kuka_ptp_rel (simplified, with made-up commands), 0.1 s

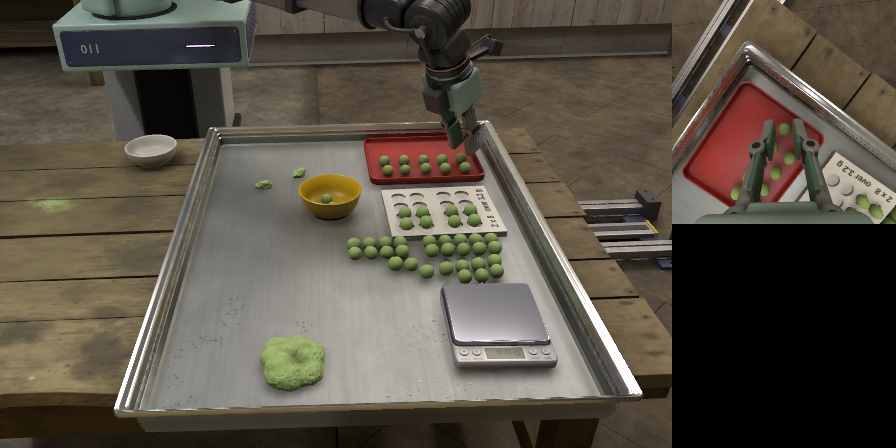R joints -50 86 105 104 21 -82 -80, 427 578 46, -22 28 -93, 79 62 0, 22. Torso joints 253. Camera 1375 340 494, -85 3 -53, 4 100 -2

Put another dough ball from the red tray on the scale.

PTP_REL {A1 -0.03, A2 -0.30, A3 0.0, A4 0.1, A5 0.01, A6 0.29, A7 -0.07}
